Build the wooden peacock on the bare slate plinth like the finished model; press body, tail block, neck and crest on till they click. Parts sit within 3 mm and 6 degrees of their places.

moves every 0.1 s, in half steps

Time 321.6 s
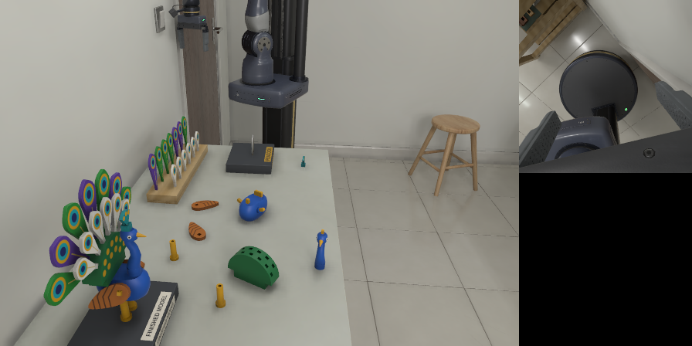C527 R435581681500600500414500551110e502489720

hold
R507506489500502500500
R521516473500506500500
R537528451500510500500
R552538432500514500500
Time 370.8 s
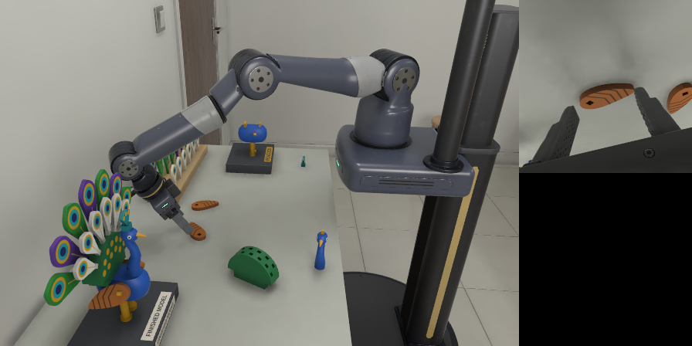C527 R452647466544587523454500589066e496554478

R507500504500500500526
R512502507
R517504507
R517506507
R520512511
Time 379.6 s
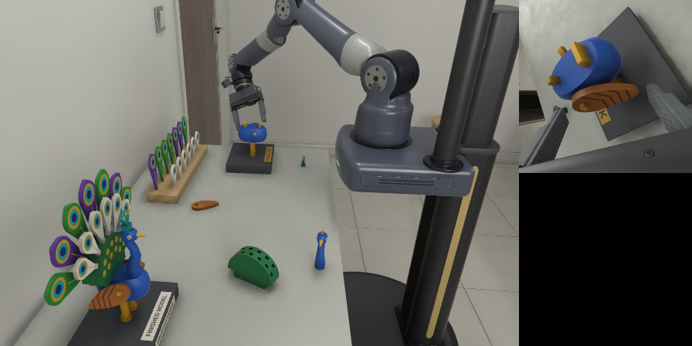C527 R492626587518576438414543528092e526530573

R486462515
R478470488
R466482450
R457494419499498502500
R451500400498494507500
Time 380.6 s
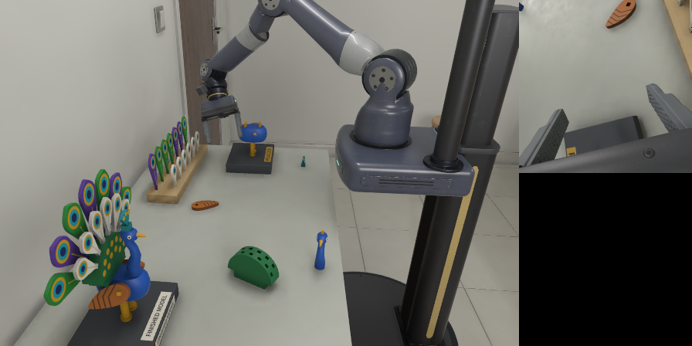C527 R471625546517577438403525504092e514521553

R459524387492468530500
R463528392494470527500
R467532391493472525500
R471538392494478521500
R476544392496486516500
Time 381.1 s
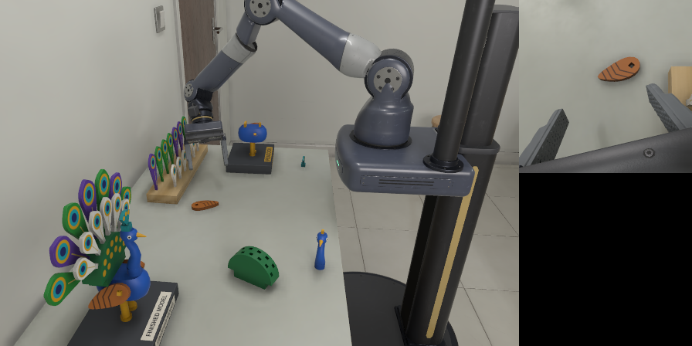C527 R461635516516576438402503478092e504524538

R484548407499492509500
R495548428
R502534458
R503514482
R501502498
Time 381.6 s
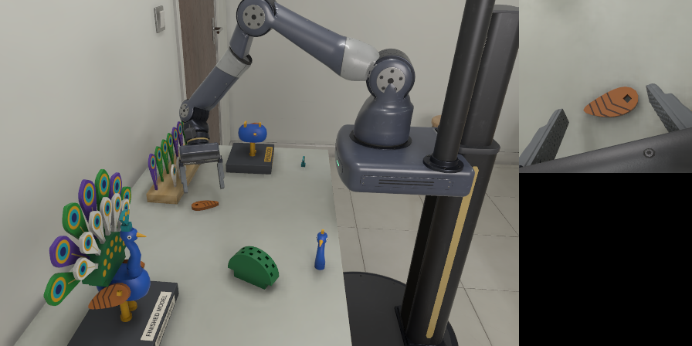C527 R460644502515577438403500476092e499529529

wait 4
R501498504
hold
R502498501
hold
hold
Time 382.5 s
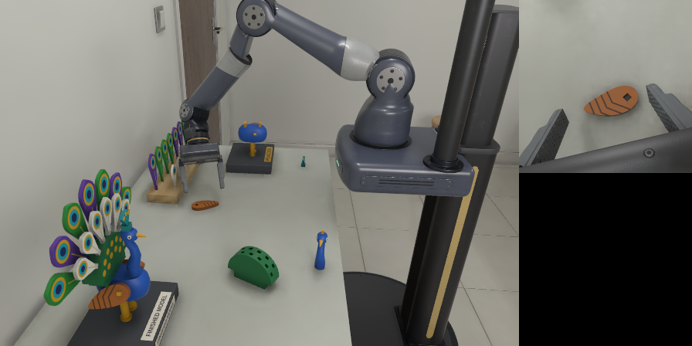C527 R460644503515577438403500476092e499529529

R501524496
R501548489
R502550480
R506534477501502502500
R506516486
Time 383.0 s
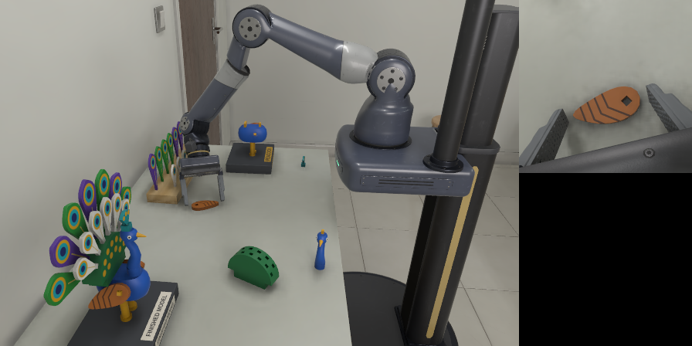C527 R460653499515577437403500477092e496536527

R503504497
R502500499
hold
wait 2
R502498501500500500479
hold
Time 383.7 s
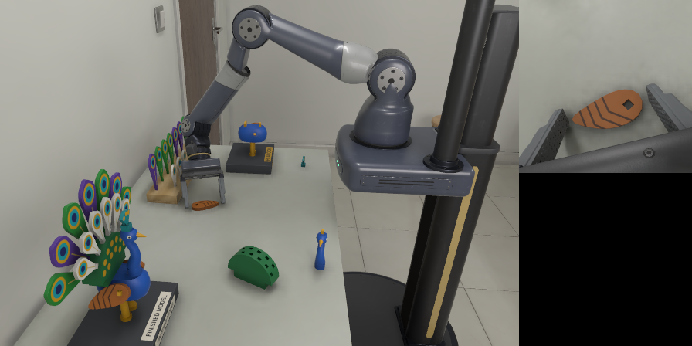C527 R461654499514577438403500477087e496536527

hold
hold
hold
hold
R500492500
R500478500502500499490
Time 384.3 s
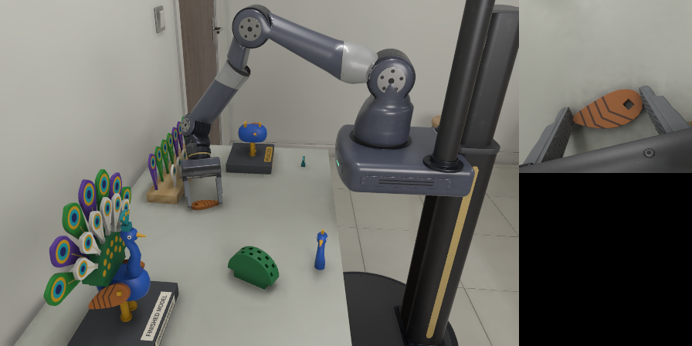C527 R461653499514577438403500477077e496536527

R502472501508504493500
R503478503521508485500
R503486503531512478500
R503488503540516473500
R501490504546520473500
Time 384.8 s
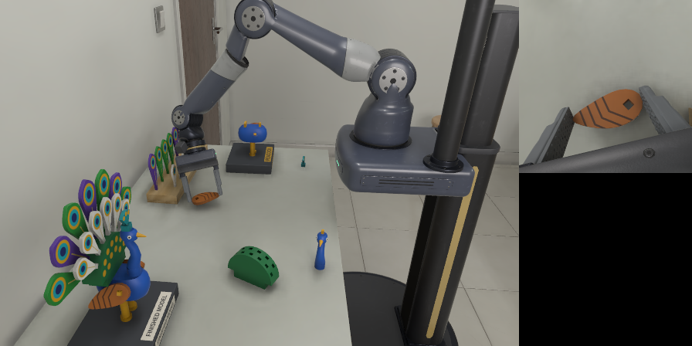C527 R461648499523587457403522491077e497529521

R501490502549522475500
R500492500549524475500
R500494500551524476500
R500496500552524480500
R500498500553522482500
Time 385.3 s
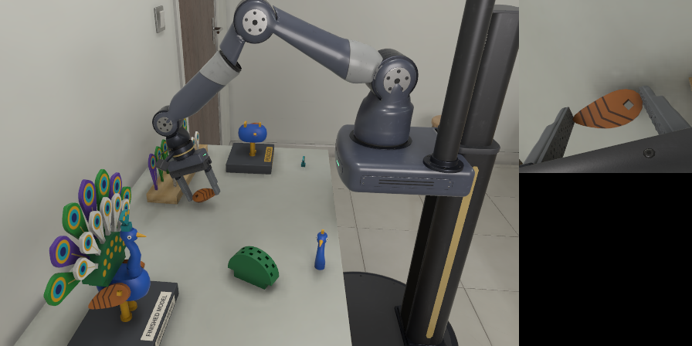C527 R461647499537593494411538526077e497530507

R500498500552522484500
R498500499553522488500
R500502500555522489500
R500502500556522491500
R500504500555520494500
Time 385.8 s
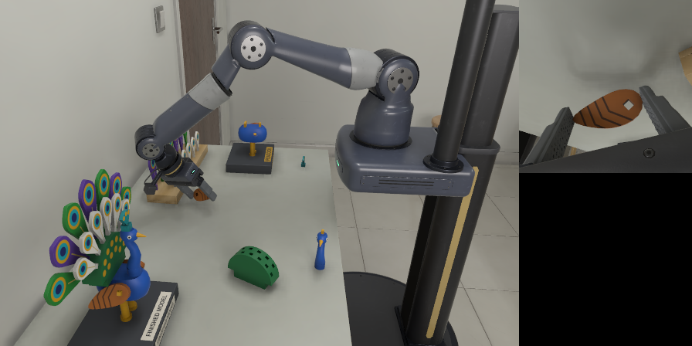C527 R460647499549582530423524560077e494542494

R501506502555518496500
R501508504552516499500
R501508504544512499500
R501510504531508499500
R503516503515504500500
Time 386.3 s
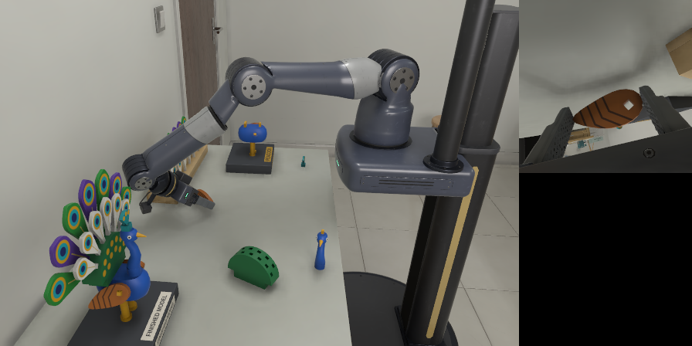C527 R460650499555564553431498573077e493561486

R503518503
R502514501
R501508502
hold
hold
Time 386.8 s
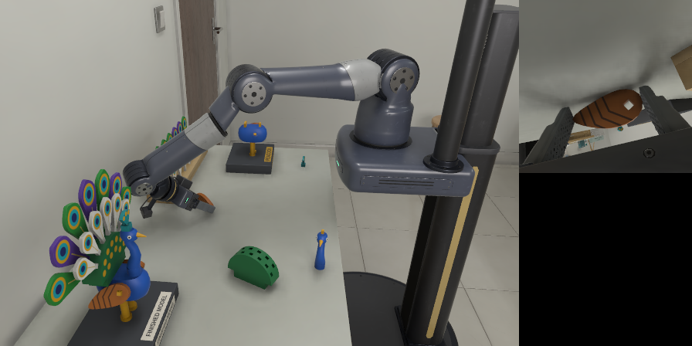C527 R460653499555564554431498573077e493565486

R502500501498500501515
hold
hold
hold
R500496500
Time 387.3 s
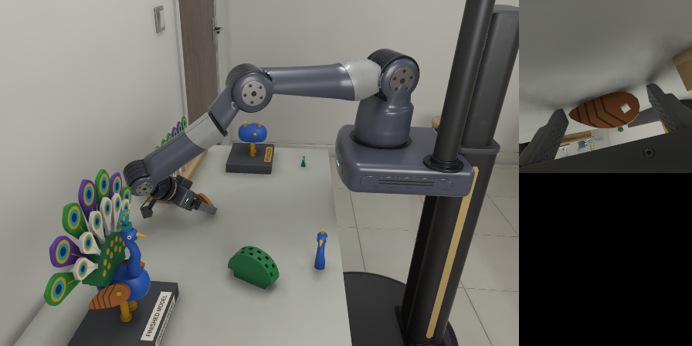C527 R460653499555564553431499573092e493564486

R488484489
R478470477
R477468478497500503500
R483472484492500509500
R494476495484500517500
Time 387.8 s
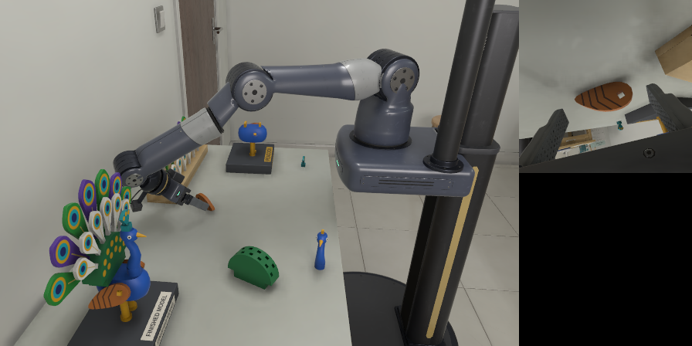C527 R455647495552569550431499573092e493563485

R506482505475500527500
R512484511467500535500
R514486510460500541500
R514486510459500544500
R514486510457500544500
